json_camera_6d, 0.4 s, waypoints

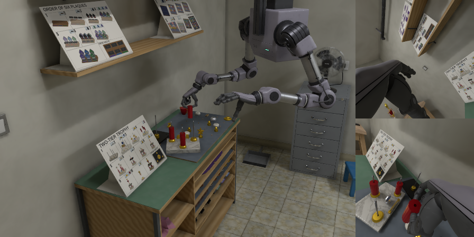R 78 -66 2139, 8 99 14, -100 9 -4, 15, tips 14 25 108, 23 66 110, 5 45 62, -12 42 56, -28 40 51. L 217 -34 1495, -68 73 2, 71 65 27, 96, tips 15 12 123, 26 -105 124, 5 -106 125, -16 -106 122, -40 -102 103. Base. Camera 975, -4 -92 -38
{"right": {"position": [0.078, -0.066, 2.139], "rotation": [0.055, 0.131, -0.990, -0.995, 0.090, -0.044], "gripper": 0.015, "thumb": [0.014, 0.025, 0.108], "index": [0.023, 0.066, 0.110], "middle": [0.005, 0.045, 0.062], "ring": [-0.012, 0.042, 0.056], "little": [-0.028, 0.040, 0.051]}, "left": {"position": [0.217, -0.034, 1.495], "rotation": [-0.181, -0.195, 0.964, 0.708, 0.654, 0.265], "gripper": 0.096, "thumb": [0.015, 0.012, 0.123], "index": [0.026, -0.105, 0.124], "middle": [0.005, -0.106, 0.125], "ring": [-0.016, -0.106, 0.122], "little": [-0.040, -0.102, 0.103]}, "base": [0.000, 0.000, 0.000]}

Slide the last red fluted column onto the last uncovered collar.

{"right": {"position": [0.091, -0.062, 2.042], "rotation": [0.127, 0.122, -0.984, -0.986, 0.125, -0.112], "gripper": 0.000, "thumb": [0.017, 0.036, 0.104], "index": [0.022, 0.055, 0.105], "middle": [0.005, 0.045, 0.062], "ring": [-0.012, 0.043, 0.056], "little": [-0.028, 0.041, 0.051]}, "left": {"position": [0.217, -0.035, 1.495], "rotation": [-0.179, -0.197, 0.964, 0.708, 0.654, 0.265], "gripper": 0.096, "thumb": [0.015, 0.012, 0.123], "index": [0.026, -0.105, 0.124], "middle": [0.005, -0.106, 0.125], "ring": [-0.016, -0.106, 0.122], "little": [-0.040, -0.102, 0.103]}, "base": [0.000, 0.000, 0.000]}
